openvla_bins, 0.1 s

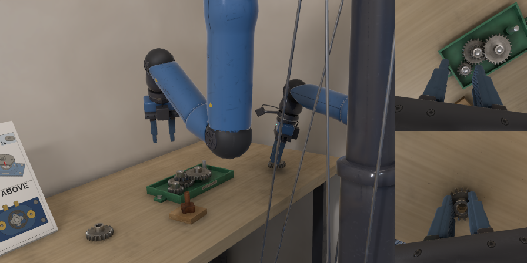R 250 84 1423, -23 93 27, 12 -25 96, 24. L -97 14 1250, 1 85 52, 99 -8 12, 38. Base. Camera 1375, -5 -97 -25

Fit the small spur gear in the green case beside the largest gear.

117 119 124 128 125 127 1 128 128 128 128 128 128 102 128 128 128
